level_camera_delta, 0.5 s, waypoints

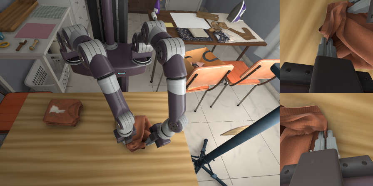R -19 732 273, 1 100 0, -88 1 -47, 8. L 97 706 257, -40 91 -4, -39 -13 91, 2. Base. Camera 1528, 6 78 63, 100 -8 0

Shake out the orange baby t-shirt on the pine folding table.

R489471501499474501494 L503480505497510489498 B500500500
